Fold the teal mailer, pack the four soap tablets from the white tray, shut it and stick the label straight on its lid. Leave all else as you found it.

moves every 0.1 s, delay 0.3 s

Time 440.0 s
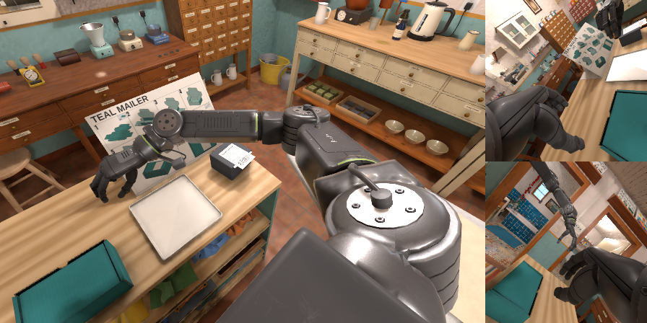C548 R428608321458585468433447448021t512522605i520556606m505556606r492534555l482533550e534579342 L373604276498599514513514402059t513496605i518425605m503425605r489424602l477423591e386543176 E455548

R501527528495526505500e520531484
R506533538494533506500e526535480
R515538547494538506500e533537475
R527543556495543507500e539538470
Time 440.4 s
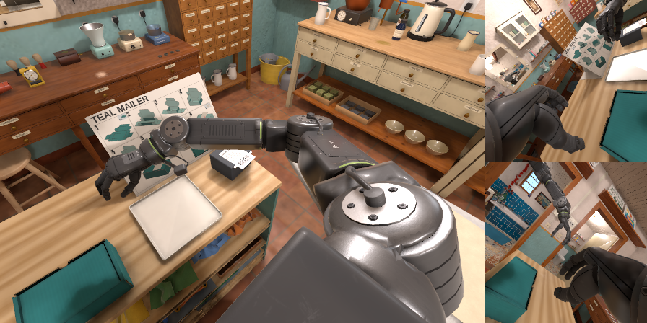C548 R427612325451583471428444460021t512522605i520556606m505556606r492534555l482533550e536583340 L373604276498599514513514402059t513496605i518425605m503425605r489424602l477423591e386543176 E455548

R541545563496547508500e545536465
R558546568499550509500e550532461
R575543569502550509500e554526458
R591538567506550509500e556519457
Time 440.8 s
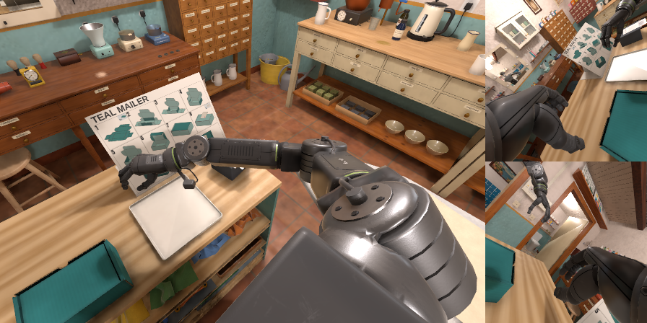C548 R430623340438578487422437493021t513522605i520556606m505556606r492534555l482533550e545594333 L373604276498599514513514402059t513496605i518425605m503425605r489424602l477423591e386543176 E455548

R603530561510547509500e556511456
R611521553514543508500e555503458 L501499499
R613511543517539507500e552497459
R610500532519533506500e548492462
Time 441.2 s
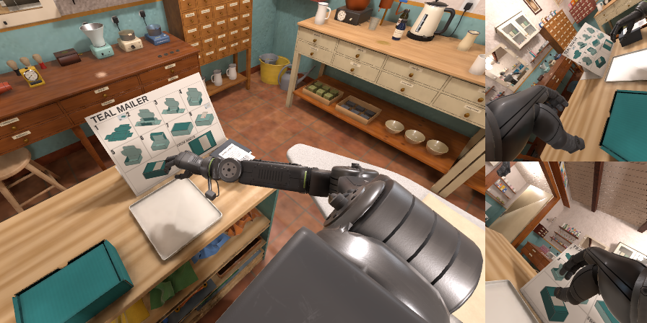C548 R452636362434572522435430530021t513522605i520556606m505556606r492534555l482533550e561602321 L373604276498599514513514402059t513496605i518425605m503425605r489424602l477423591e386543176 E455548

R601491522520527506500e542489466
R590485514520521505500e536486470
R575482507519516504500
R559482502516512503500
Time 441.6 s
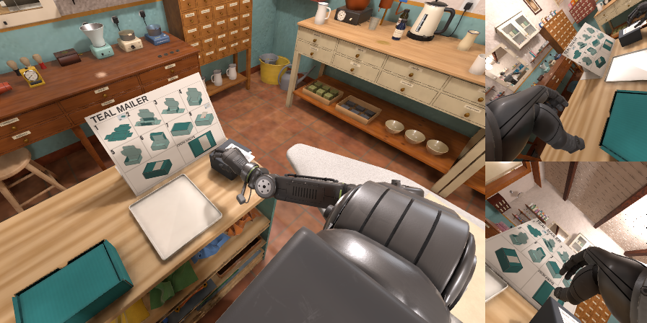C548 R485639376444560557455420540021t513522605i520556606m505556606r492534555l482533550e578602309 L373604277498599514513514402059t513496605i518425605m503425605r489424602l477423591e386543176 E455548

R543485499513508502500
R528489499509505501500
hold
hold
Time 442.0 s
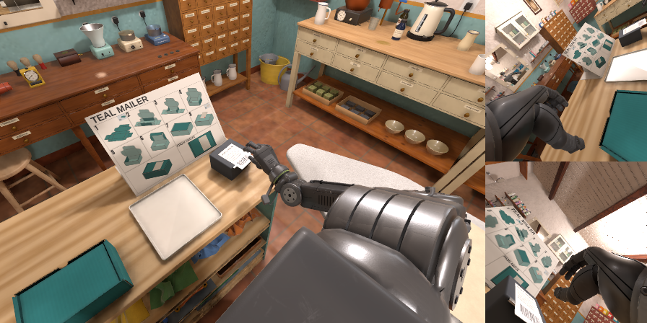C548 R508634379453546575464412532021t513522605i520556606m505556606r492534555l482533550e588597302 L373604277498599514513514402059t513496605i518425605m503425605r489424602l477423591e385543177 E455548

hold
hold
R501501499
R499513501501501501500t500498500i500502500m500502500
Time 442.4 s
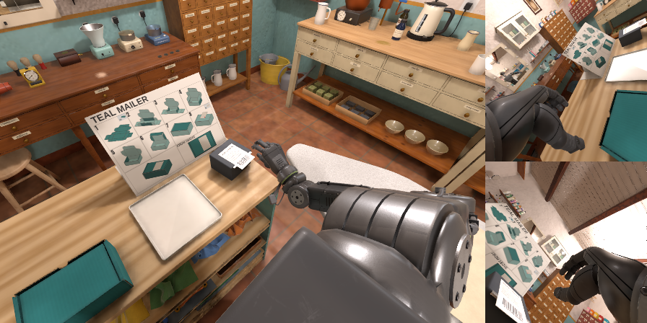C548 R513632379455541579465410527021t513522605i520556606m505556606r492534555l482533550e591595300 L373604277498599513513514402059t513496605i518425605m503425605r489424602l477423591e385543177 E455548

R497527502502500503500
R495538504503500504500
R494543504503500504500
R493544504502500503500
R491541505502500502500
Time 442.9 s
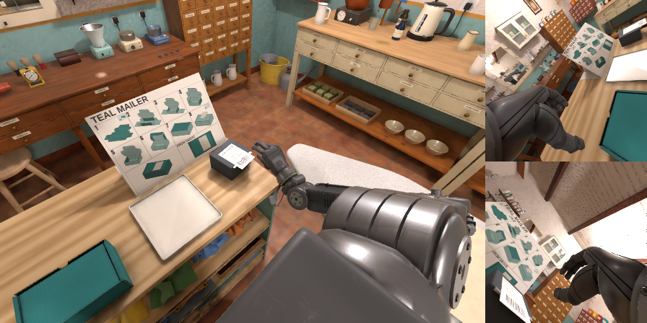C548 R513635380455540580466410527024t512521605i520557606m505558606r492534555l482533550e589597300 L373604277498599514513514402059t513496605i518425605m503425605r489424602l477423591e385543177 E455548

R488531507
R485519510
R484509511
R486503510
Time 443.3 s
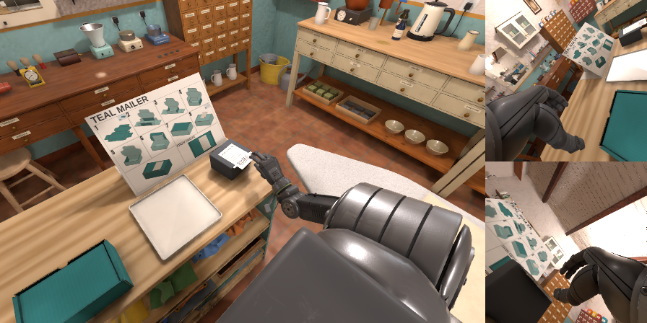C548 R511648381454536581470408524025t512521605i520558606m505558606r492534555l482533550e579606301 L373604277498599513513514402059t513496605i518425605m503425605r489424602l477423591e386543177 E455548

R491501507
hold
hold
R500499500
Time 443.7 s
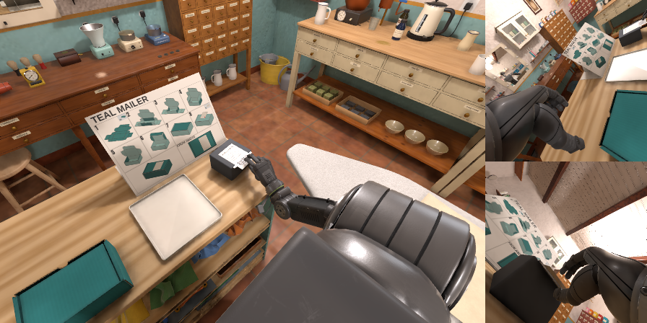C548 R506653385454535581471407523025t512521605i520558606m505558606r492534555l482533550e572611303 L373604277498599513513514402059t513496605i518425605m503425605r489424602l477423591e386543177 E455548

hold
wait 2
Rt500504500i500496500m500496500
Rt500507500i500494500m500494500
Ri500494500m500494500
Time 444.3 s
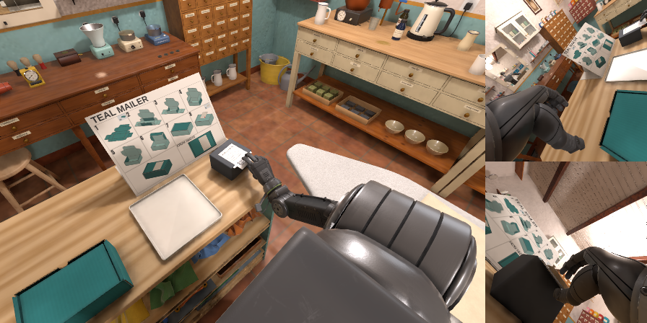C548 R505653386454536581470407524025t512521605i520558606m505558606r492534555l482533550e570611303 L373604277498599514513514402059t513496605i518425605m503425605r489424602l477423591e386543177 E455548

Rt500506500i500494500m500494500
Rt500505500i500494500m500494500
Rt500505500i500494500m500494500
Rt500506500i500493500m500494500
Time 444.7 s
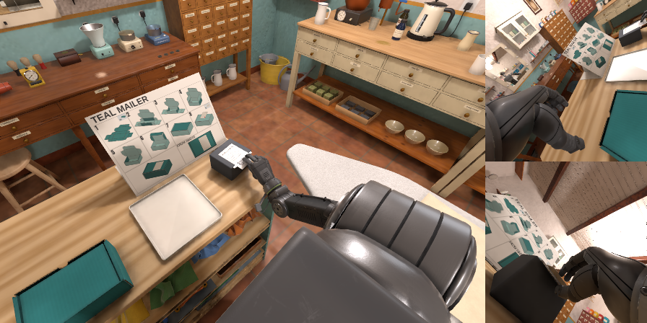C548 R505653386454536581470407524012t512527605i520552606m505552606r492534555l482533550e570611303 L373604277498599514513514402059t513496605i518425605m503425605r489424602l477423591e386543177 E455548

Rt500506499m500495499
Rt500502499i499497499m500498499
Rt501505498i499496498m500498498r500500499l500500499
Ri499497498r500500498l500500498
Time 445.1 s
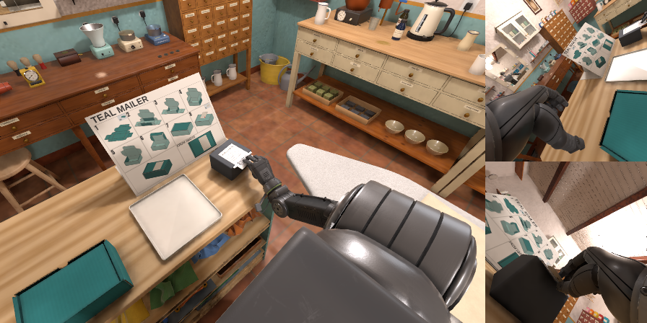C548 R505653386454535581470407524001t513532605i521546607m506545606r492534555l482533550e570611303 L373604277498599514513514402059t513496605i518425605m503425605r489424602l477423591e386543177 E455548

Rr500500497
Rl501500498
Rm499500500r500500498
Rr500501499l500501498
